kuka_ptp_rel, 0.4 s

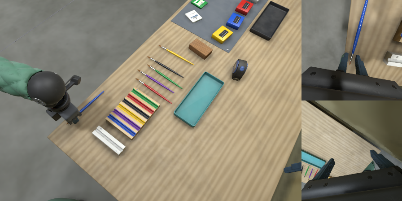R joints 55 -3 -42 73 35 -116 47, 864 142 246, 0 0 -100, 0 -100 0, 110. L joints -43 49 14 134 44 -88 66, 329 480 13, -1 0 -100, 66 -75 -1, 22. Torso joints 856. Camera 548 190 679, 9 43 -90, 99 -14 3

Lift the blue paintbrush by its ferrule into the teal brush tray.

L: GRIP(0.3)
